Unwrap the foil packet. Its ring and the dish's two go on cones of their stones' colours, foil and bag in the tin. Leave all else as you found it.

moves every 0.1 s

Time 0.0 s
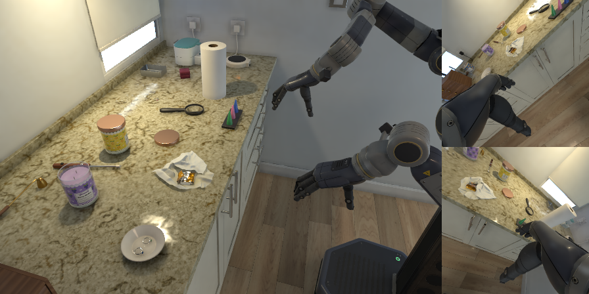C538 R558630467500600500409500542096t515488623i521606624m504606625r487607622l472604602e621565524 L562639378500600500591500459096t515512623i521394624m504394625r487393622l472396602e634634327

R502499501 L501499500
R502502501 L502502500
R501509500e499510500 L502509501e500509500
R501518500e499518499 L501517501e499518500
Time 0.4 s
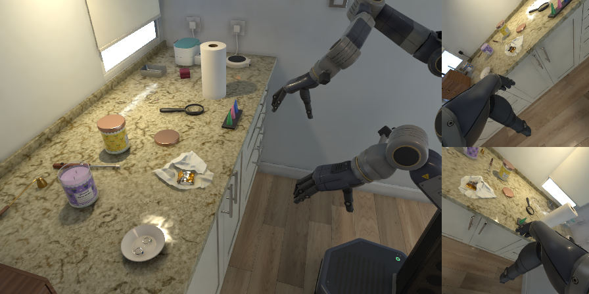C538 R558634467500600500409500542096t515488623i521606624m504606625r487607622l472604602e621567524 L563643378500600500591500459096t515512623i521394624m504394625r487393622l472396602e635636328

R501523500e499523500 L501522501e500523501
R501523500e499523500 L501523500e502523502
R502520500e500521500 L502521500e501521501
R502518501e501519500 L502518501e499519499
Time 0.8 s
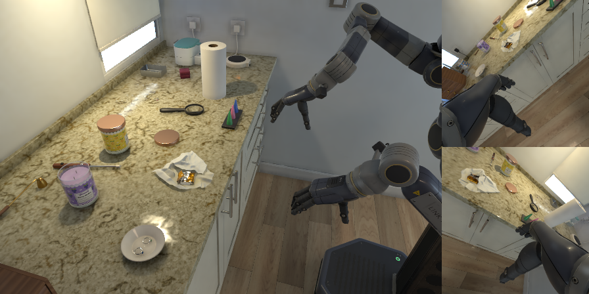C538 R558643467500600500409500542096t515488623i521606624m504606625r487607622l472604602e620576524 L562652378501600500591499459096t515512623i521394624m504394625r487393622l472396602e635646328

R502513501e502517500 L501512501e495515497
Re501510500 L501505500e495507497
hold
hold
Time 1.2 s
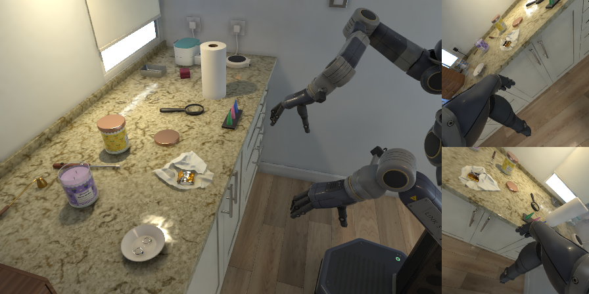C538 R558646467500600500409500542096t515488623i521606624m504606625r487607622l472604602e621581524 L562655378501600500591500459096t515512623i521394624m504394625r487393622l472396602e634650327

hold
hold
hold
B506503501
B516510502
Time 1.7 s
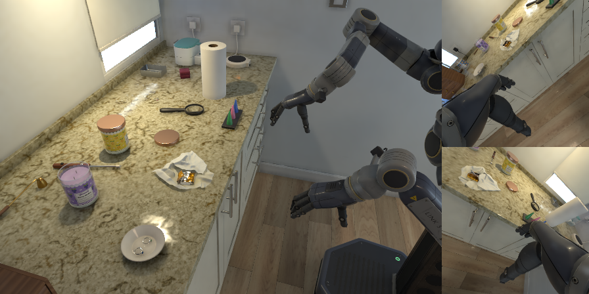C538 R558646467500600500409500542096t515488623i521606624m504606625r487607622l472604602e620581524 L562655378500600500591500459096t515512623i521394624m504394625r487393622l472396602e633650327

B528516502
B537522503
B545526504
B550529505
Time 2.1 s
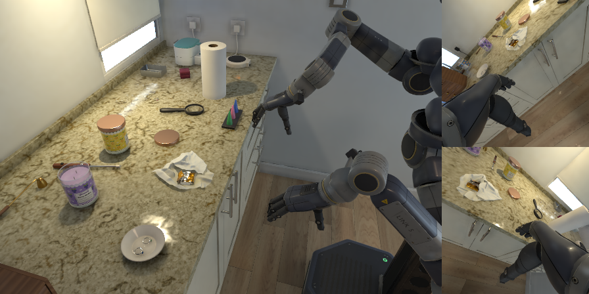C538 R539646464500600500409500541096t515488623i521606624m504606625r487607622l472604602e601581521 L544655375500600500591500460096t515512623i521394624m504394625r487393622l472396602e616650325

R501500500 B552530505
B552530505
B549529505
B543526504
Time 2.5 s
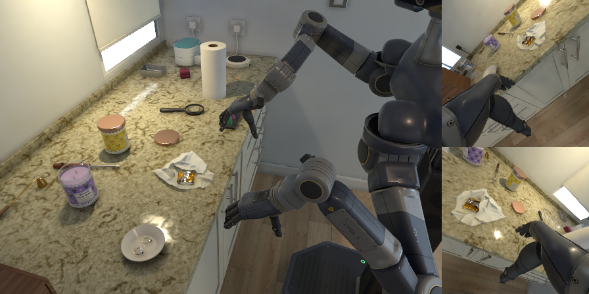C538 R511646459500600500408500539096t515488623i521606624m504606625r487607622l472604602e573581517 L518655370501600500592499461096t515512623i521394624m504394625r487393622l472396602e592650321

B536521503
B527515503
B516509502
hold
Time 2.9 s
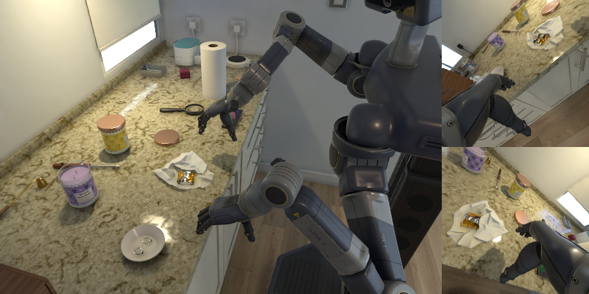C538 R496647456501600500408500538096t515488623i521606624m504606625r487607622l472604602e558581515 L504656367501600500592499462096t515512623i521394624m504394625r487393622l472396602e578650319

hold
hold
hold
hold
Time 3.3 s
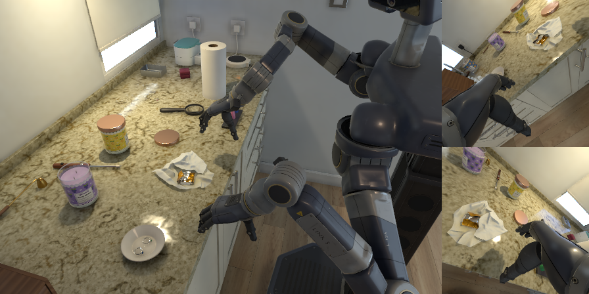C538 R498646456500600500408500539096t515488623i521606624m504606625r487607622l472604602e558581515 L505655367500600500592500462096t515512623i521394624m504394625r487393622l472396602e578650319

hold
hold
hold
hold
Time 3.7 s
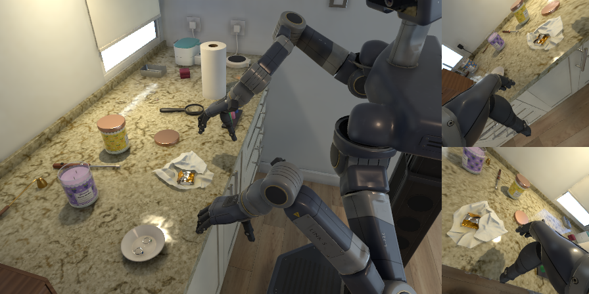C538 R497646456500600500408500538096t515488623i521606624m504606625r487607622l472604602e558581515 L505655367501600500592500462096t515512623i521394624m504394625r487393622l472396602e578650319

hold
hold
Ri499500500m500490500r500497501
Ri497500500m500466493r500476499l501488505
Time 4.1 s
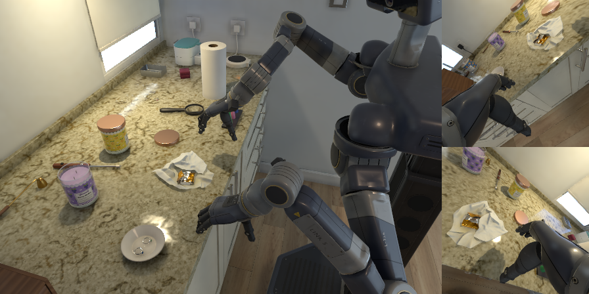C538 R497646456500600500408500538096t515488623i521606624m504604625r487606622l472604602e558581515 L504655367501600500592500462096t515512623i521394624m504394625r487393622l472396602e578650319

Ri495500500m501445471r501442481l505457504
Ri495500500m502452457r502441455l507438480
Rm502474462r503463451l505451456
Rm501493480l503479459
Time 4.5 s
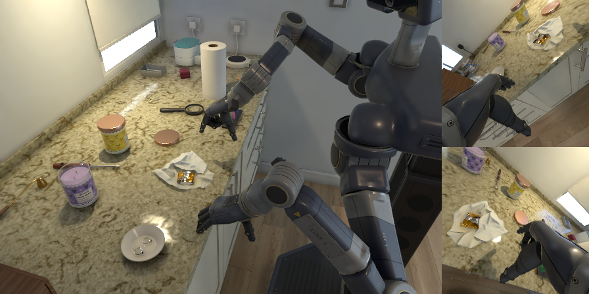C538 R497646456500600500408500539073t515488623i516605624m505547590r489543590l477547595e558581515 L505655367501600500592500462096t515512623i521394624m504394625r487393622l472396602e578650319

Rm500498493l501498479
Rm500500495r500500497l500501492
Rr500500498
Rr500500498l500501497
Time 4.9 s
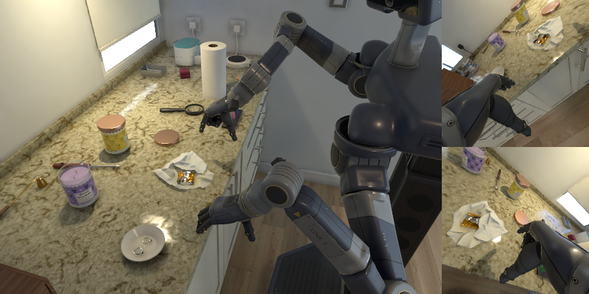C538 R497646456500600500408500539072t515488623i515605624m506544575r490539570l479539561e558581515 L505655367501600500592500462096t515512623i521394624m504394625r487393622l472396602e578650319

Rr500500498 Lr500503501
Rr500500498 Li501500500m501500500r500525500l501510505
Li502500500m502500500r501555484l504540505
Rr500501499 Li502500500r502558458l507562483
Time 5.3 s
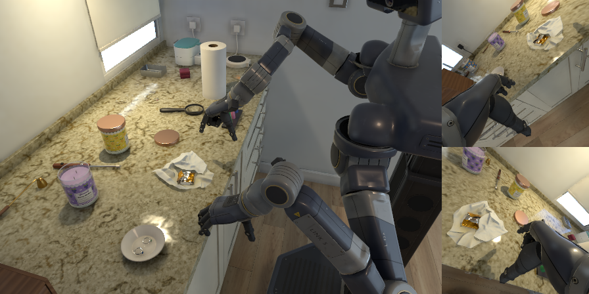C538 R497646456500600500408500538072t515488623i515605624m506544574r490539567l479539560e558581515 L505655367501600500592500462096t515512623i522395624m505394625r488423620l473411609e578650319

Rr500501499 Lr502537446l506551456
Lr501512463l503523457
Lr501501485l500502475
Ll500500494
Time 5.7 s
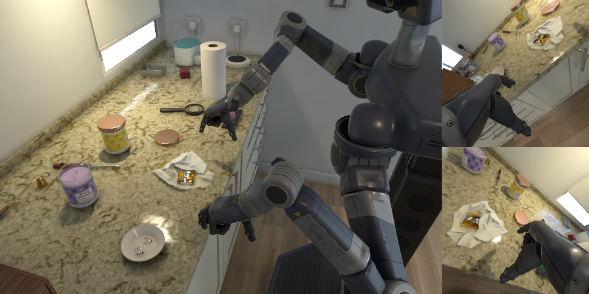C538 R497646456500600500408500538072t515488623i515605624m506544574r490540567l479539560e558581515 L505655367500600500592500462096t515512623i523394624m506394625r490460568l479462564e578650319

Lr500500499l501500498
R501499500t500502500i500496501 Lt500498501i500503501m500502500r500500499l501499497
R492499491500496501500t500510502i500484502e492513496 L509493501504500503500t500490501i500513501m500510500e507511508
R479499478500491501500t500513501i500483501e484521487 L519484502509500506500t500489501i500514501m500512500e519520515
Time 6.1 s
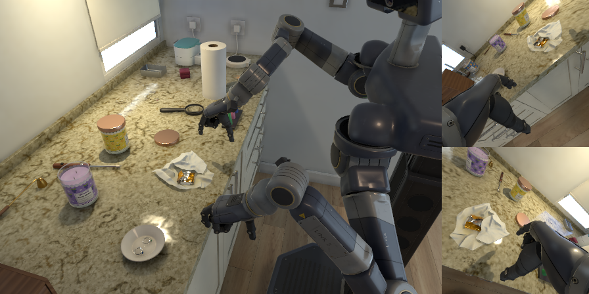C538 R495646454500600500407500536065t515491624i515599625m506544574r490540567l479539560e556583515 L506654367499600502592502462095t515509624i523400626m506397625r490460566l479461560e580652321

R472500472500489501500t500514500i500487500e482517479 L524479502512500508500t500486501i501511500m500512500e525520517
R470500470500489501500t500511500i500496500e485512475 L526478502513501508500t500488500i501510500m500512500e526518518
R470500470500488502500t500507500i500491500m500500499r500500499e486511474 L526479503513501508500t500488500i500511500m500512500e525516519
R471502471500488502500t500502500i500499500m500499500e487512475 L525479503513501508500t500488500i500511500m500512500e530510518
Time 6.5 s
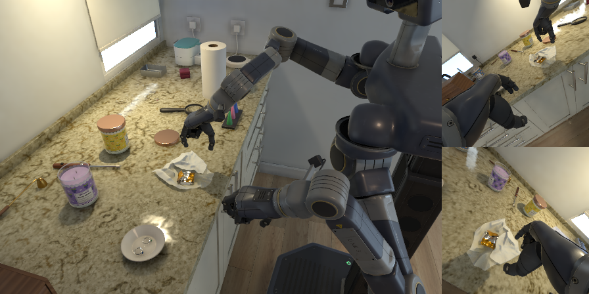C538 R480647439499600500401499517041t515507624i515583625m506544574r490540566l479539560e549589504 L517644369484596523590523464059t515491624i524418626m506416625r490460566l479461559e591660329

R475513476500490502500t500501500i500501500m500499500e488516477 L525479503513501508500t500489500i500511500m500512500e534505518
R481526482500493502500m500500501e490520481 L526479503513500508500t500490500i500512500m500512500e531506521
R489523489 L526479503513500507500t500491500i500513500m500512500e530506523
L525480503513501507500t500490500m500512500e530503523
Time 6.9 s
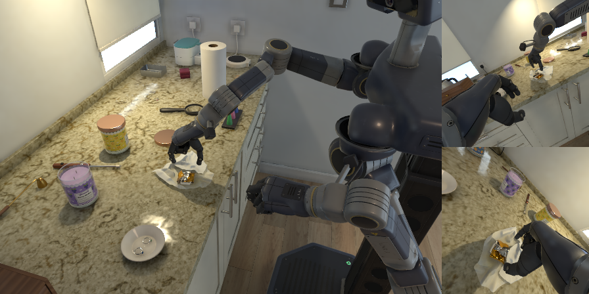C538 R472655432498600501400498509042t515507624i515586625m506543575r490540566l479539560e545597495 L527634371473587541586541470031t515478625i524433626m506431625r490460566l479461559e606663339

R501500500 L518486502509501505500t500490500i500507500m500505500e521501517
L508494501504501502500t500496500m500505500e508500506
Lt500495500
Lt500495499i499503499m500504499
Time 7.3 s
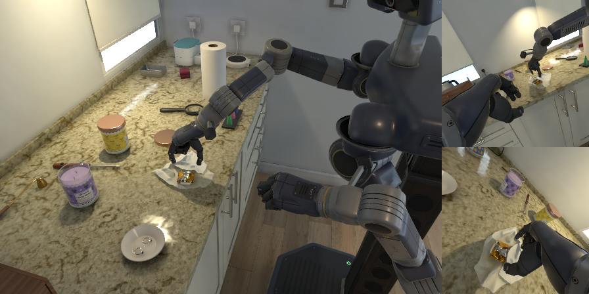C538 R473655432497600500400497509042t515507624i515586625m506543575r490540566l479539560e545597495 L530632372471584546584545472018t515471625i524438626m506437626r490460566l479461559e611664343

R501500500500499500500 L501499500500500500500t500497500i500500499m500501500
L502499501
L498499501502499501500i500499500
L486500500508498502500
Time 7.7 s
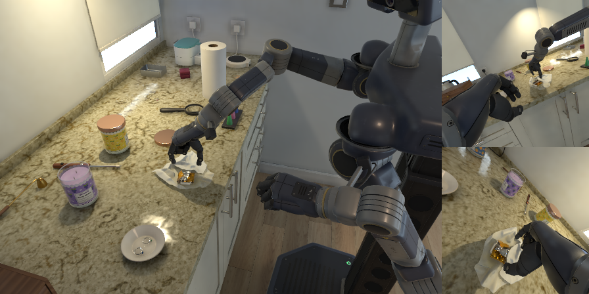C538 R473655432497600500400497508042t515507624i515586625m506543575r490540566l479539560e545597496 L529631372469582549584547474015t515469625i524438625m506438626r490460566l479461559e611664344

R501499501 L476501500514498503500
L472501500516498503500
L472501500516497504500
L473501500516496504500
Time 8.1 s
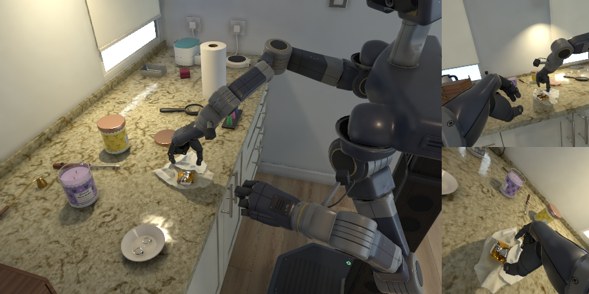C538 R473655432497600500400497508042t515507624i515586625m506543575r490540566l479539560e545597496 L515632372463566566582556490015t515469625i523438625m506438626r490460566l479461559e604671349

L473501501516496504500
L473501501516497504500
L477501500513497503500
L488500500507498502500
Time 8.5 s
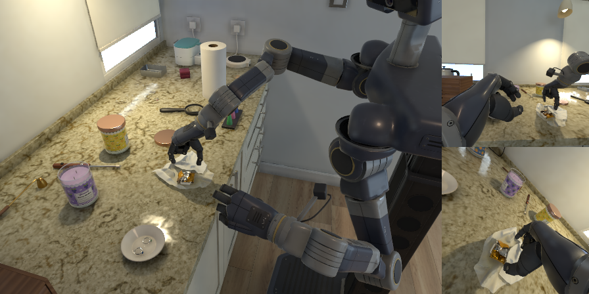C538 R473655432497600500400497508042t515507624i515586625m506543575r490540566l479539560e545597496 L504632372458549577580560506015t515469625i523438625m506438626r490460566l479461559e597677356

hold
L502499501
hold
hold
hold
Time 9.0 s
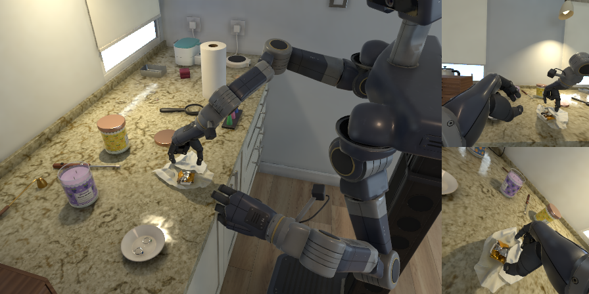C538 R473655432497600500400497508042t515507624i515586625m506543575r490540566l479539560e545597496 L504632373457548577579561506015t515469625i523438625m506438626r490460566l479461559e596677357

L502498501
L503498501
hold
hold
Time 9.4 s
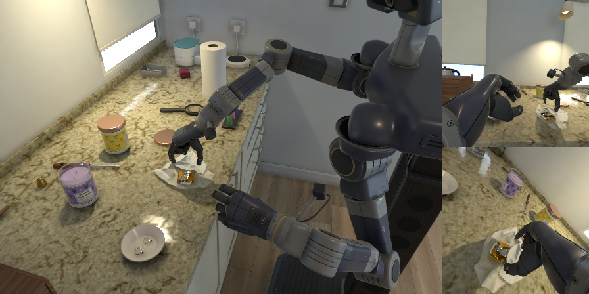C538 R473655432497600500400497508042t515507624i515586625m506543575r490540566l479539560e545597496 L504631373457548577579561506015t515469625i523438625m506438626r490460566l479461559e597677357

R499513499
R497526498500501500500
R498527498
R499523499
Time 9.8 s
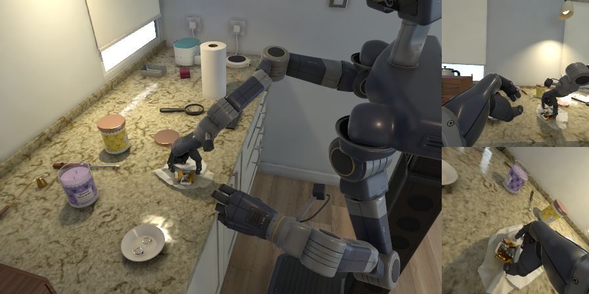C538 R471665432498600501400498509042t515507624i515586625m506543575r490540566l479539560e544602494 L504631373457548577579561506015t515469625i523438625m506438626r490460566l479461559e597677357

R500518500e499507497
R501512500
R502506501
hold
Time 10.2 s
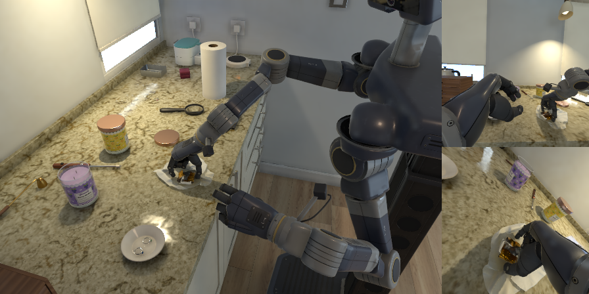C538 R471668431498600500400498509042t515508624i515586625m506543575r490540566l479539560e544604493 L504631373457548577579561506015t515469625i523438625m506438626r490460566l479461559e597677357

R501506501
hold
R502506501500500501500
R502505501t500505500i500496500
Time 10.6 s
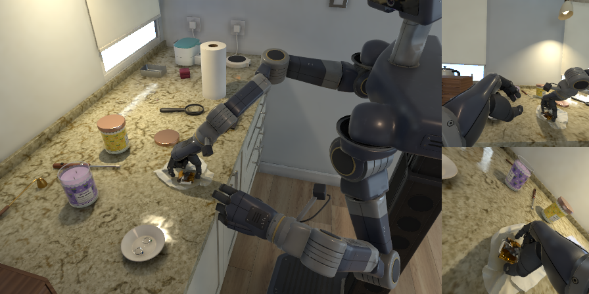C538 R471669431498600500400498509043t515507624i515586625m506543575r490540566l479539560e544604493 L504631373457548577579561506015t515469625i523438625m506438626r490460566l479461559e596677357

R502501501t500506500i500495500
R502497501i500495500
R501496501t500506500i500495500
Rt500504500i500495500
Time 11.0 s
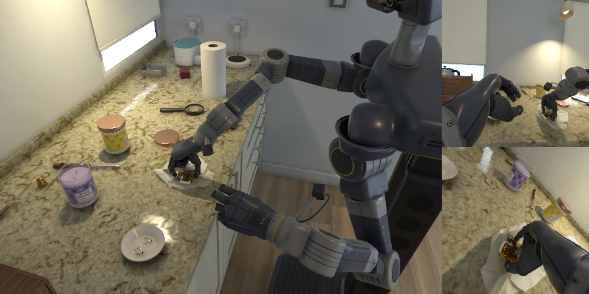C538 R471668431498600500400498509034t515512624i515580625m506543575r490540566l479539560e544604493 L504631373457548577579561506015t515469625i523438625m506438626r490460566l479461559e596677357

Rt500504500i500495500
Rt500503500i500495500
Rt500504500i500495500
Rt500504500i500495500
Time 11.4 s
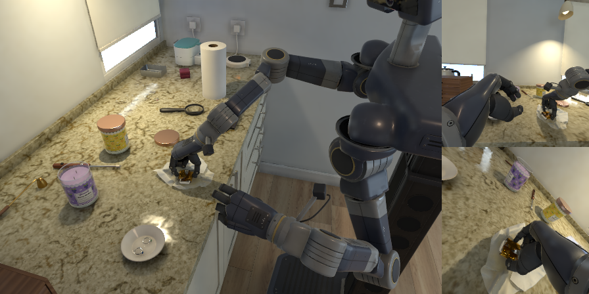C538 R471668431497600500400497509026t515517624i515573626m506543575r490540566l479539560e544603493 L504631373457548577579561506015t515469625i523438625m506438626r490460566l479461559e597677357

Rt500504500i500495500
Rt500504500i500495500
Rt500504500i500495500
Rt500504500i500494500
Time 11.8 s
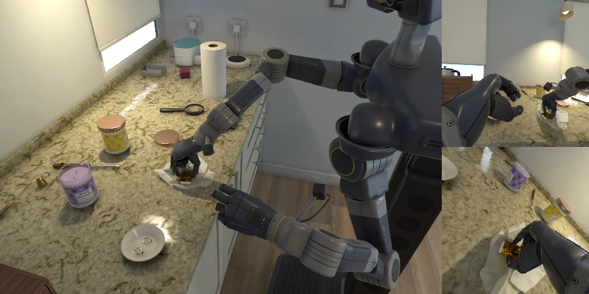C538 R471668431497600500400497509019t515522624i515568626m506543575r490540566l479539560e544603493 L504631373457548577579561506015t515469625i523438625m506438626r490460566l479461559e597677357

Rt500504500i500494500
Rt500504500i500494500
Rt500504500i500494500
Rt500504500i500494500
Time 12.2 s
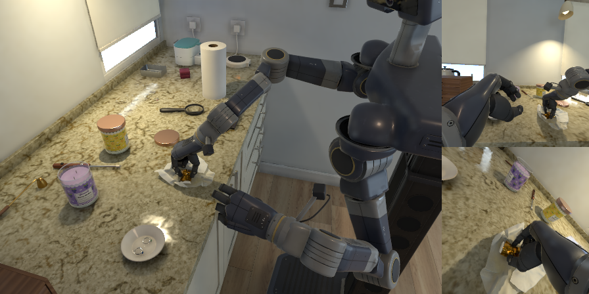C538 R471668431497600500400497509012t515525624i515562626m506543575r490540566l479539560e544603493 L504631373457548577579561506015t515469625i523438625m506438626r490460566l479461559e597677357

Rt500504500i501493500
Rt500504500i501493499
Rt500505500i501493499
Rt500505500i501494499
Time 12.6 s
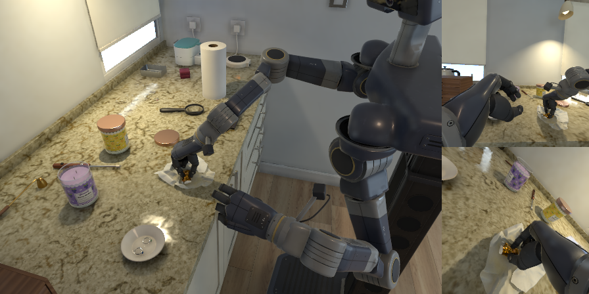C538 R471668431497600500400497509003t515530624i516553626m506543575r490540566l479539560e544603493 L504631373457548577579561506015t515469625i523438625m506438626r490460566l479461559e597677357

Rt500505500i501495499
R501498500t500505500i501495499
Rt500506500
R501498501t500506500
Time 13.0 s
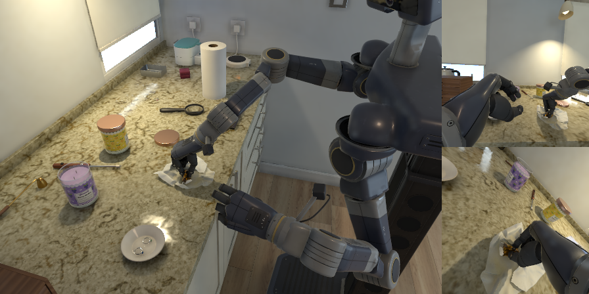C538 R471667431497600500400497509000t515535625i517550625m506543575r490540566l479539560e544603493 L504631373457548577579561506015t515469625i523438625m506438626r490460566l479461559e597677357

Rt500507499i500497499
Rt500508499
Rt500505499i500499500
Rt501509497i501493497m500500498l500500499
Rt502515495i503487495m500500497r500500497l500500497
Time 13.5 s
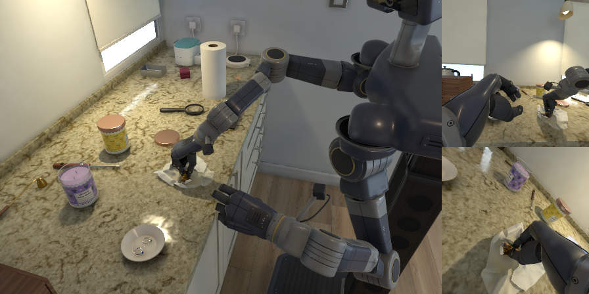C538 R471667431497600500400497509000t514536625i517551625m506544574r490540566l479539560e544603493 L504631373457548577579561506015t515469625i523438625m506438626r490460566l479461559e597677357

Rt502519493i503483493m500500497l501500497
R502499500m500500497r500500497
R503499501t501520493m500500497r500500497l501501498
Rm500500497l500500498
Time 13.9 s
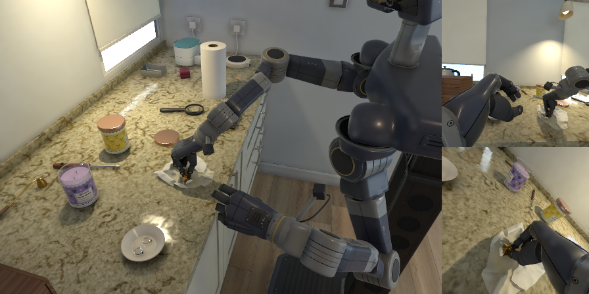C538 R471667431497600500400497509000t515536625i518550625m506544570r490540562l479540556e544603494 L504631373457548577579561506015t515469625i523438625m506438626r490460566l479461559e597677357

Rm500500497r500500497l500500498
Rm500500497r500500497l500500498
R501499500m500500497l500501498
R501492500m500500497r500501498l500501498 L499499507504498499500
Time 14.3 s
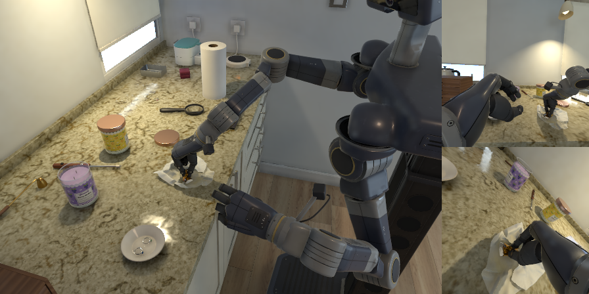C538 R471667432497600500400497509000t515536625i518550625m506544567r490540559l479540554e544603494 L504631373457548577579561506015t515469625i523438625m506438626r490460566l479461559e597677357

R501480501m500500497l500501498 L495499518511496497500e488514532
R500477503499500501500m500501498r500501498 L494499522513495496500
R499483504498500502500m500501498r499501499l500501499 L496498517510497497500
R499489504497499503500r499501499l500501499 L498499512507498498500
